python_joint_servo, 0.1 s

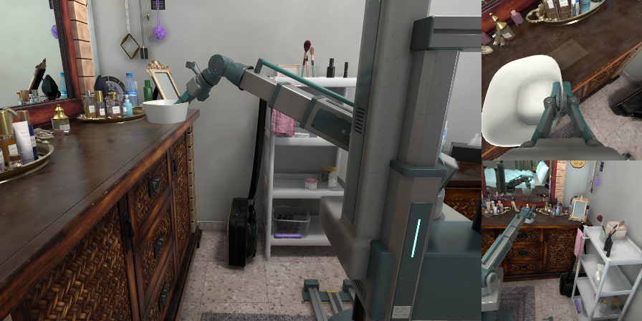R joints -60 112 96 103 6 -60 6, 426 694 554, 32 72 -61, 84 -52 -17, 4. Torso joints 358. Base. Camera -697 461 675, 96 0 -28, 0 -100 1
arm.servo_j([-1.051, 1.955, 0.096, 0.103, 0.097, -1.049, 0.107])
arm.gripper.move(0.004)
torso.move(0.358)
base.move(0.000, 0.000, 0.000)

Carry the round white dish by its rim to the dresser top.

arm.servo_j([-1.124, 1.930, 0.112, 0.119, 0.104, -1.020, 0.098])
arm.gripper.move(0.000)
